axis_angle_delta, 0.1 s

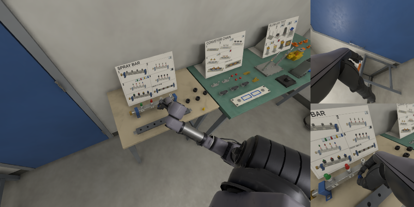R 448 -426 962, 54 25 -80, 23 -96 -14, 0, tips 14 34 124, 21 56 126, 5 44 64, -12 41 57, -27 39 52. L 503 376 929, 42 55 -72, -89 9 -45, 96, tips 15 12 123, 26 -105 124, 5 -106 125, -16 -106 122, -40 -102 103. Base. Head -53 56. Camera 203 -57 1655, 34 -44 -83, -80 -60 0

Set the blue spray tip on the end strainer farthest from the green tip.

right position: -1.1 -5.2 0.2; rotation: 0.00 0.00 -1.00 5.5; gripper: 0.0; thumb: 0.3 1.2 -0.4; index: -0.1 -1.3 -0.5; middle: 0.0 0.1 -0.1; ring: 0.0 0.1 -0.1; little: 0.0 0.1 -0.1
left position: 0.0 0.0 0.0; rotation: 0.86 0.02 0.52 0.1
base: 0.0 0.0 0.0
